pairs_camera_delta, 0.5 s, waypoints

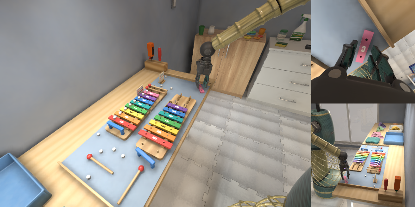R 310 -133 961, 5 77 64, 100 -5 -2, 40. Base. Camera 581, -5 -77 -64

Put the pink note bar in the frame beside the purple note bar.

position x=+1 y=+16 z=+13 rotation rx=+0.0 ry=-0.4 rz=-0.2 | base forward=+0 left=+0 turn_left=+0.0
